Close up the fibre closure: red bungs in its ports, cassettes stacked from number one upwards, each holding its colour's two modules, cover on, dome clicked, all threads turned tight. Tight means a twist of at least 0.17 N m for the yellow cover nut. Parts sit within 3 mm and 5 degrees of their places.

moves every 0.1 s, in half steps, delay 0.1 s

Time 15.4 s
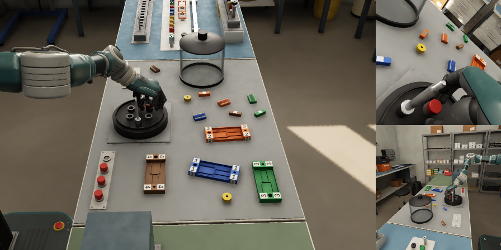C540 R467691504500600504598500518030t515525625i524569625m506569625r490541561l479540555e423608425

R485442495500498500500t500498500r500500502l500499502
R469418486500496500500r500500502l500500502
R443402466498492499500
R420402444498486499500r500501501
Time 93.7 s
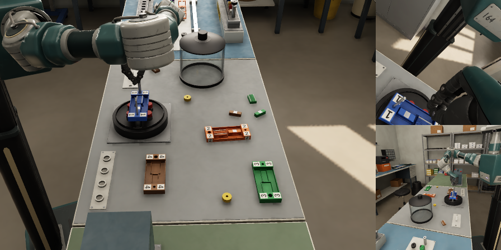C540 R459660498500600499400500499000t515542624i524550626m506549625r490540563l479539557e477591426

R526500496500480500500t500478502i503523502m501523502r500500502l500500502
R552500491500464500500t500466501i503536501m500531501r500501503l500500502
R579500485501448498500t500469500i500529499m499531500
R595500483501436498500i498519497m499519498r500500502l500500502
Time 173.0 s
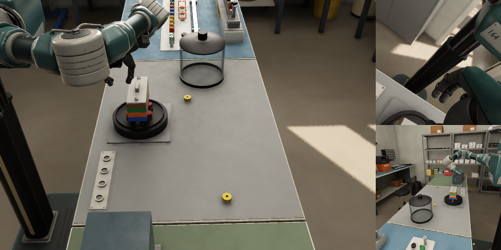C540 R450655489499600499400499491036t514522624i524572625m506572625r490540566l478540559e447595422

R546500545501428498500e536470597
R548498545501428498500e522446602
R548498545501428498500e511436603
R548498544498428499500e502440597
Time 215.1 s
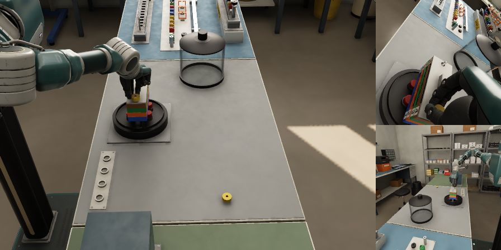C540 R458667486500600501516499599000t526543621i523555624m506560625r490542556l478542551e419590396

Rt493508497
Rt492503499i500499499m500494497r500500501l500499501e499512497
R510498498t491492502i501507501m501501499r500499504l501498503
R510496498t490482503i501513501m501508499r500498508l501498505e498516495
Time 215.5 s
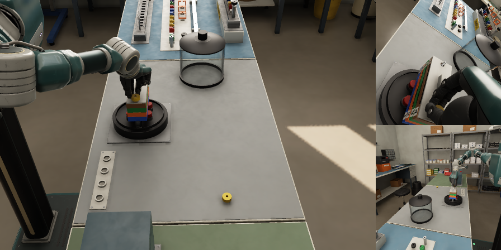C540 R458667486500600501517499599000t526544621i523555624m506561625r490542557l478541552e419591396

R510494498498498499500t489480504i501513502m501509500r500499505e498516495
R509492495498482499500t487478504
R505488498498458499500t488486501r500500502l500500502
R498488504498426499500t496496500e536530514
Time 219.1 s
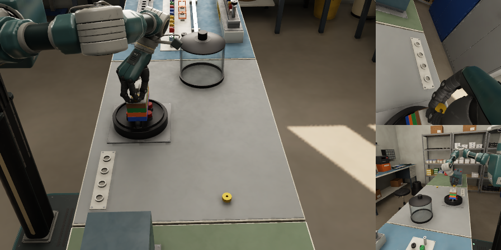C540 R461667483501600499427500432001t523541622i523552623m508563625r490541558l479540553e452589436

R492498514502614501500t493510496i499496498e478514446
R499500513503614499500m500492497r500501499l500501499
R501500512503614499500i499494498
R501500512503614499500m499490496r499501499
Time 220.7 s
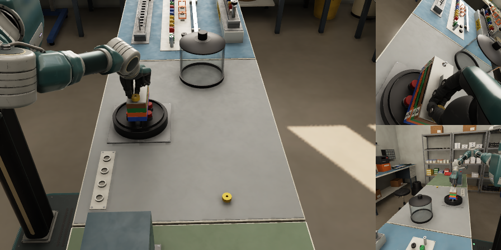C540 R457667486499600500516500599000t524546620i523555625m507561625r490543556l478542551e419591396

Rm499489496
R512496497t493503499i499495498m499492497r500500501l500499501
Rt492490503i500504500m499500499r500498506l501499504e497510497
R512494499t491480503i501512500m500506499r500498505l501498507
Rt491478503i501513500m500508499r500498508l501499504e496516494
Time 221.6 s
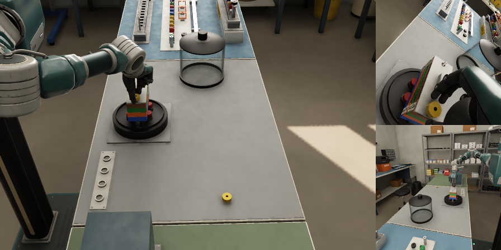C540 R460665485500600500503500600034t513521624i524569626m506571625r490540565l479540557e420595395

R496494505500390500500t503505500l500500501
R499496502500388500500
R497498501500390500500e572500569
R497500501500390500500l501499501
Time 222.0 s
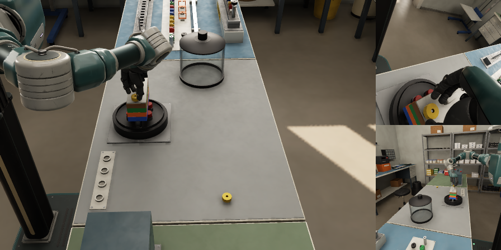C540 R459664485500600500434500576031t515523624i524569626m506570625r490540566l478540559e434598405

R497500501498388499500
R500500500498388499500e553482578
R500500500498388499500
R500500500498390499500
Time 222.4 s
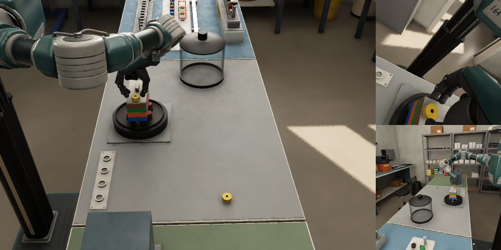C540 R459664485500600500400500505031t515524624i524569626m506570625r490540566l479539560e446596421

R499500502499390497500e526480560
R499500502499390497500e515450559
R499498502498388499500e507438558
R498498504498388499500e498440548
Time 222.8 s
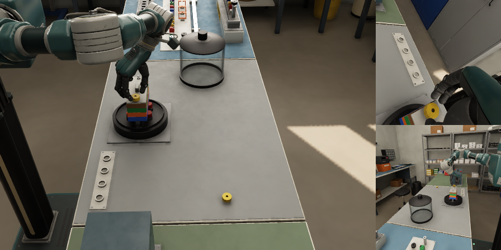C540 R460664485501600500427501431031t515524624i524569626m506570625r490540566l479539560e451590434

R499500502500390500500
R499500502500390500500e490474502
R499502502500390500500
R498504504498390499500i500497499m500499500
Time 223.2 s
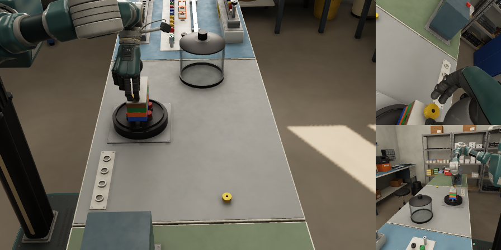C540 R460664485501600501500501400031t515524624i524569626m506570625r490540566l479539560e450581439

R498506505498390499500t500504500i500493499m500495500e479486460
R496510505500392500500i500494500
R497510503500408500500i500496500m500495500
R497508503500430500500t500503500i500496500m500495500
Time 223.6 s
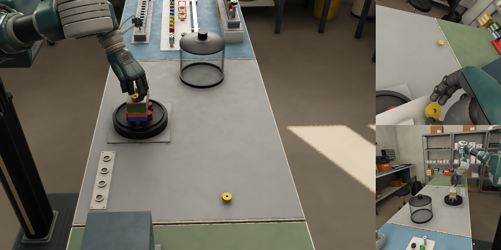C540 R460665486501600501572500431023t515527624i524563625m506566625r490540566l479539560e446578432

R498506504501462498500t500503500i500495500m500495500
R498504504501492498500t500501500i499500500m500500501
R498502504500522500500t500508498i499497498m500497498r500500499l500500499e511498520
R498502504500544500500t501519494i498492496m499491495r500500497l500500498
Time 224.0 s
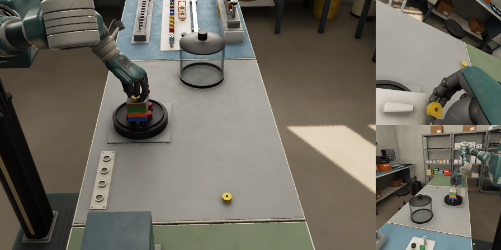C540 R460667485501600501590499457019t515528624i524561626m506563626r490540566l479539560e443579425

R499500502500572500500t503528489i498486495m499486493l501500497
R498500499500598500500i498488496r500500497
R498500499500610500500t507526490m499485493r500500497l501501497e530516551
R496500498499612502500t510526490
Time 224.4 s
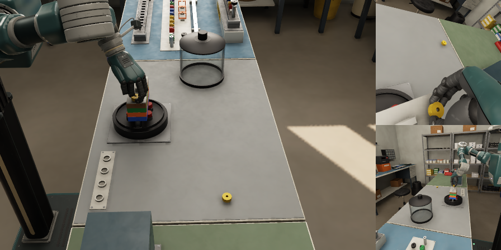C540 R460667486501600501559500420014t510531623i524558624m506563625r490540563l479539557e449581434

R493498497499614502500t515525491m500484493r500500497l500500498
R491498496499614502500t520525491m500482492r500501497l500500498
R493498501500614500500e504520495
R498500504500614500500t523525490i497487495m499488494r500501497l500501498
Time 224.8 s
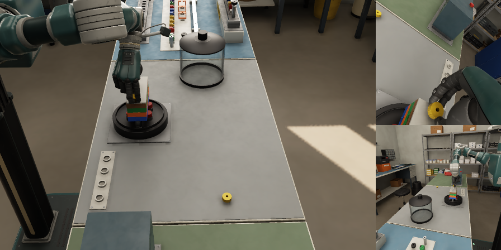C540 R460667485501600500483500402011t503533622i524558625m506560624r490540560l479540554e452585439

R506498501501616498500t513523491i498487495m500492496l500501498
R511498496501616498500t512522492i497483495m500494499r500501498e485514454
R511498494501614498500m500495499l500501499e479508445
R509498495501614498500t513519493i496484494m499493498r500501499e471506437
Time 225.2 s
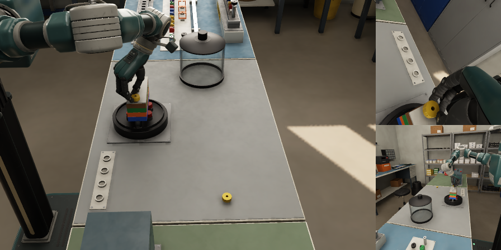C540 R458667486500600499416499446000t504541620i525559625m506552621r490541557l478541552e451589434

R507500494502614496500t514519493i496482493m499490496r500501499
R507498494502614496500r499501499
R508498493501596498500m500488495
R508500493501572498500t514515494i496485494m500486494
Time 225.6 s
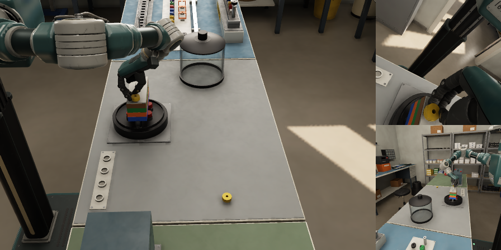C540 R458667486499600499403500524000t503548618i525555625m505555624r490542556l478542551e445590421

R507500494501542498500t514511496r500501500
R506500492500518496500i495485494m498485493
hold
Rt514510496
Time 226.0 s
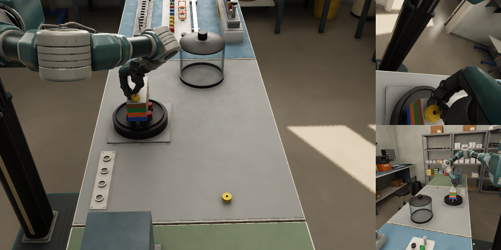C540 R458667486499600499417499556000t503553616i525553625m508556625r490543556l478542551e440591414

Rt514510497m499484492
Rt513504500i497491496m500488494r500499501l500500501
R508498493t511489505i500503499m501500498r500498503l500500503
R509496495t511475507i501514500m501510499r500497507l500499505
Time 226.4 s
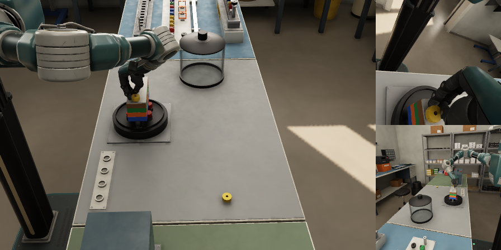C540 R458667486499600499417499556000t502553616i523553625m505557626r490543557l478542552e439591413

R507494494t510470508i501516500m501512499r500499505l501498507
R504490491499486497500t512465509i500514500m501509500r500500503l501498505
R501490487501470498500t514464508i499506500r500500502
R499496493501448498500t516474503i499501500r500500502e523494532
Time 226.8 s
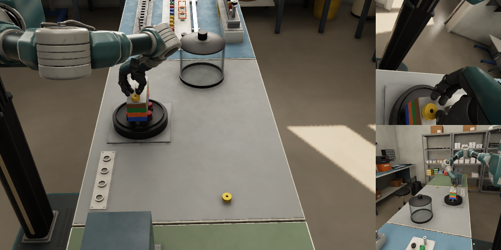C540 R459665486500600499416500554019t507535621i524569625m506568625r490541562l478539558e439590414

R499496502499430497500t504501501m500498500r500500503l501500501
R499502508498422499500t497511500i500496500m500495500
R498508505498422499500t494511499m500495500
R497510501500434500500t496509499i500496500m500495500
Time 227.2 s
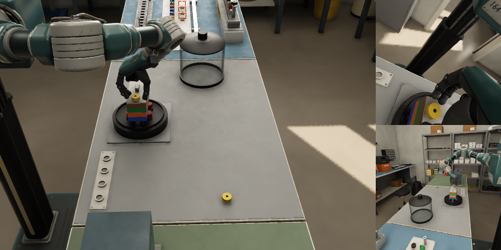C540 R460665485500600500401501511034t519520625i523569625m506567625r490541565l479539560e445589422

R498508499500450500500i500496501m500495500
R500506500500474500500t500504500i500496500m500495500
R499506502498496499500t500504500i500495500m500500499
R499504502498520499500t500499500i500494500m500501499e496498494
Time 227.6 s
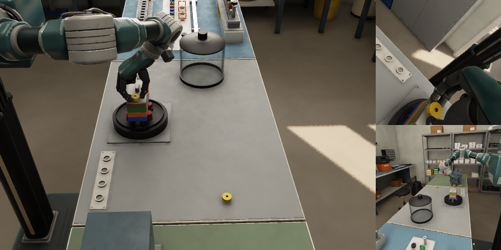C540 R459667485500600500403500474021t515528624i523564626m506563626r490541566l479539560e449590429

R497502501500540500500
R497500503500568500500t500504499i500499499m500498499
R497500503501588498500t501516496i499494497m499492497r500500498l500500498
R498498504501584498500t502520494i498492496m499490496r500500497l500500497
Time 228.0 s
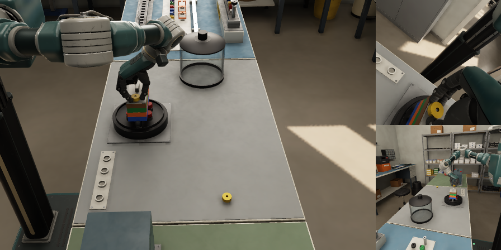C540 R459667485500600499400500502020t515527624i524560626m506564625r490541566l479539560e447590424

R498498505500566500500t504519494i498491497e469498457
R497498507500538500500t506521493i498490497m500489496r500500497l501500497
Rt505523492i498490496m500487495r500500497
Rt506526490i498489496m499486494l501501498
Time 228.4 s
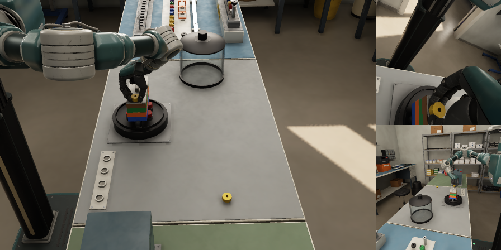C540 R459667484500600499412501548015t513531624i524558625m506563625r490540562l479539557e441590415

Rt506528489m499485493r500500497l500500498
R499498506503502499500l500500498
R499498506503512499500r500501497l500500498
R499498506500528500500
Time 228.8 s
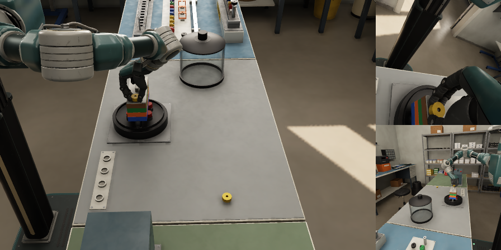C540 R459667484500600499414500550014t513531624i524558625m507563625r490540559l479540553e440590415

R499498508500548500500
R499498508501564498500t508527489r500501499l500501499
R500496509501562498500
R502496510501548498500t512528489i498493497m498483493l500501499
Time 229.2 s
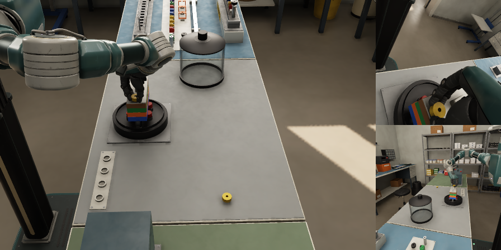C540 R459668484499600499437500578013t509531623i524555624m508564625r490542557l478540552e435591409

R503496508501530498500t514528489m498482492r499501499l500501499
hold
R501498507
Rt516528488i497492496
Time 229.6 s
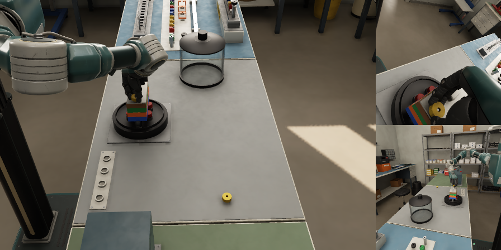C540 R459667485499600500452500588014t509531623i524556624m508563625r490543556l478542551e431590405

Rt514525491i498493497m498486494
Rt506511498i499497499m499494498
Rt499500500i500500501m500501500
Rt500499500i500501500
Rt500499500i500502500m500502500
Rt501499500i499502500m500503500
Rt501497500i499504500m500505500r500500501
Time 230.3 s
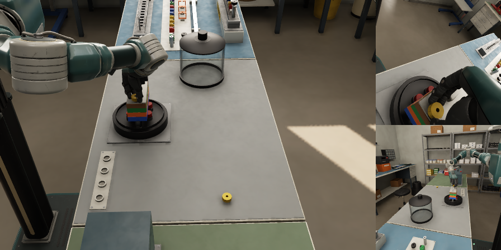C540 R459667485500600500452500588019t508528624i525559625m508565625r490543556l478542551e431590405

Rt504494500i500510500m500505500r500498503l500499501
Rt505496500i499511500m499504500r500498506l501498505
Rt505498500i499507500r500499504l501499504
R497498501i499502500m499500500r500500503l500499503
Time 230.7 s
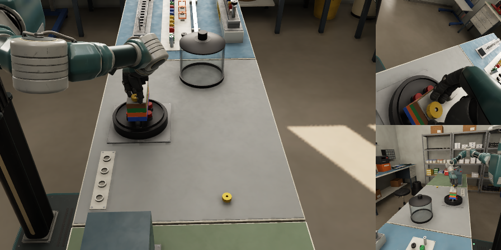C540 R459667485500600500452500588031t511523624i525568625m507570625r490541559l478540553e431590405

R497486501i500499500r500500502l501498503
R497470501t501498500i500502500m500502500
R504458495500492500500m500502500r500500502l501499502
R513454486500482500500r500500502
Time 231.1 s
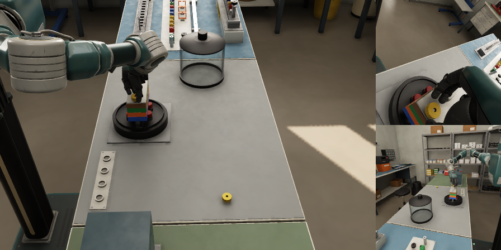C540 R459664485500600500452500588033t514523624i524570625m507571625r490541563l479538557e429589404

R531466470500466500500r500500502l500501501
R547486453500448500500r500500502
R559500441500436500500l500501501
R561502437498430499500
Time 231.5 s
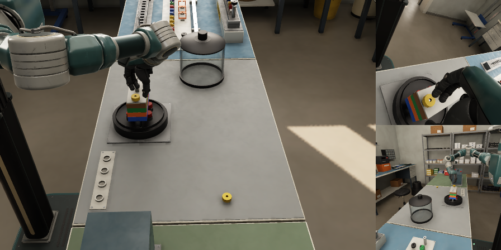C540 R465658478500600500432500574036t515522624i524572625m507572625r490540565l479539559e432589406

R562500436498428499500
R562500436498428499500
R562500434498428499500
R562500434496428498500
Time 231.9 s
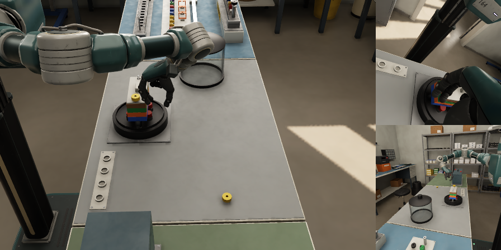C540 R479658465500600501405500531036t515521624i524573625m507572625r490541566l479539559e441592415

R562500434496428498500e533502548
R562502434496426498500e527500543
R562504434498426499500e523504537
R562512434498428499500e519508530
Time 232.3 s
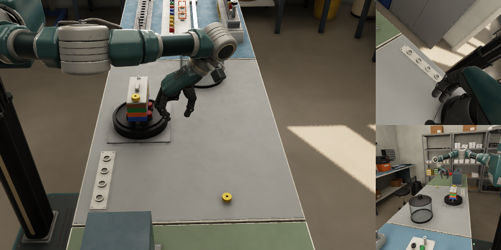C540 R494658449500600501404500473036t515521624i524573625m507572625r490541566l479539559e448593425

R563536432496428498500
R563564432497426497500
R565586433497426497500
R562598434496428498500
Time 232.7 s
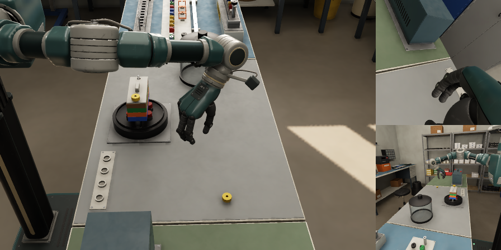C540 R506665436500600501425501434036t515521624i524573625m507572625r490541566l479539559e450596428

R562602436496428498500
R558598438499432497500e503564497
R545576452499446497500e502556496
R530552467499462497500
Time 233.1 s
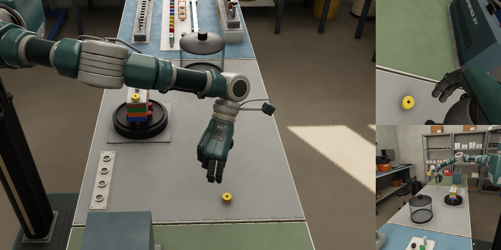C540 R520686422499600500467500406036t515521624i524573625m507572625r490541566l479539559e452607429

R515524485500480496500
R504508495499492497500
hold
hold
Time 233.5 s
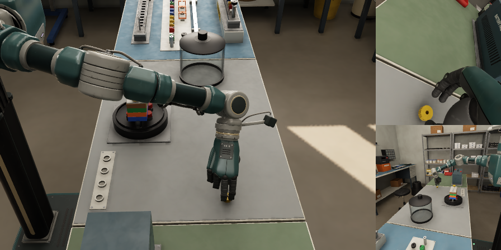C540 R524693418500600500483500401036t515521624i524573625m507572625r490541566l479539559e452612429

R497506503499500497500
R497514503t500502500i500498500m500497500
R497526501499500497500t500504500i500496500m500495500
R498534504m500495500
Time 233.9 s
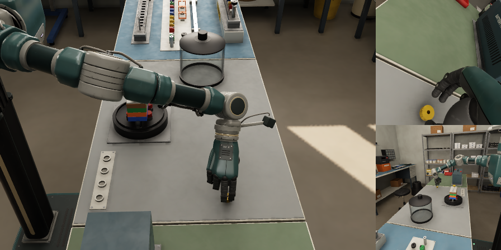C540 R524695418501600500484500401035t515522624i524572625m507572625r490541566l479539559e452613429

R497530503t500503500i500496500m500495500
R497520503t500503500i500496500m500495500
R497508501m500495500
Rt500503500i500496500m500495500
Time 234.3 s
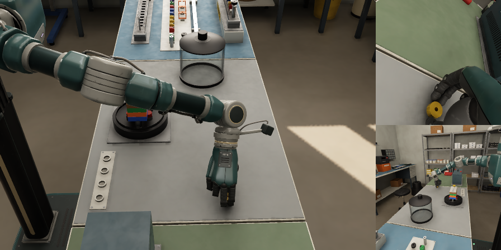C540 R524701418502600499484500401025t515526624i524567625m507565625r490541566l479539559e453616430

Rt500503500i500496500m500495500
Rt500499500i500496500m499500500
Ri500496500m500501499
Ri500496500
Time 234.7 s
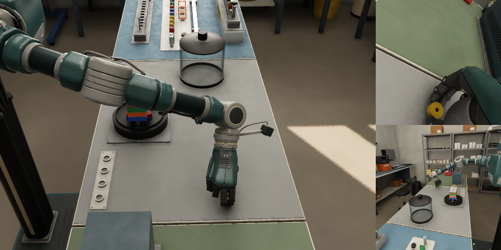C540 R524701418502600499484500401020t515527624i524562625m506562626r490541566l479539559e453617430

R498498504i500496500
R498496504i500496500
R497496503i500496500
Ri500495500
